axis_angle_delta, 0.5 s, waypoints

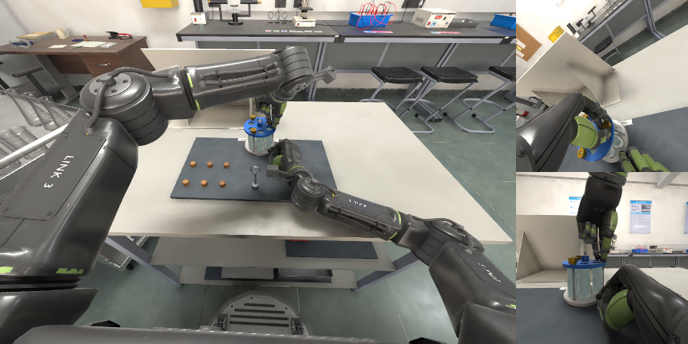R 547 -19 875, 62 54 -57, 78 -32 54, 0, tips 21 44 81, 17 51 125, 6 43 74, -10 41 66, -22 39 60. L 593 -22 961, 8 3 -100, -94 -34 -8, 6, tips 16 -35 125, 25 -60 126, 6 -53 124, -9 -40 58, -21 -40 53. Base. Head 2 48. Camera 94 4 1275, 67 3 -74, 4 -100 0

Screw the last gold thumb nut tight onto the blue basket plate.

right position: 0.1 0.0 -0.6; rotation: -0.06 0.99 0.12 0.7; gripper: 0.0; thumb: 0.0 0.0 0.0; index: 0.0 -0.2 -0.1; middle: 0.0 0.0 0.0; ring: 0.0 -0.1 0.1; little: 0.0 0.0 0.1
left position: 0.1 0.3 -0.2; rotation: -0.01 0.00 -1.00 57.2; gripper: 0.0; thumb: 0.1 -1.7 -0.6; index: -0.3 1.4 -0.6; middle: 0.0 0.2 -0.1; ring: -0.1 -0.3 -0.2; little: 0.0 -0.2 -0.2
base: 0.0 0.0 0.0
